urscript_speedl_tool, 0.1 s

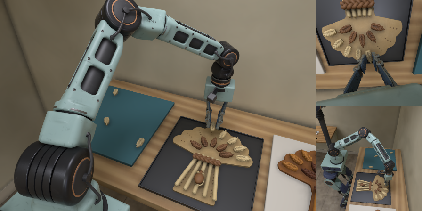R 204 607 696, 0 100 1, -97 0 24, 21. Base. Camera 674, -1 60 80, 100 1 0

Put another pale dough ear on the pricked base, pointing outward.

speedl(in_tool([0.001, -0.002, 0.060, 0.00, 0.00, 0.00]), a=5)
rq_move(216)
set_base([0.000, 0.000, 0.00])
